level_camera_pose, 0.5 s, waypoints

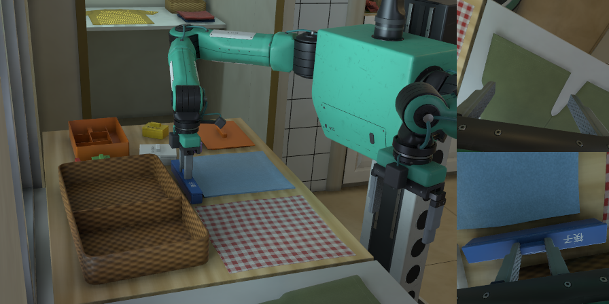R -89 684 1435, -1 100 0, 33 0 -94, 36. L 323 502 886, 0 100 0, 56 0 -83, 110. Base. Camera 1490, 2 40 92, 100 -4 0
R478671609499600500533500406036 L581625472500600500556500417110 B500500500

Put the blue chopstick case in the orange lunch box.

R478665609499600500533500406000
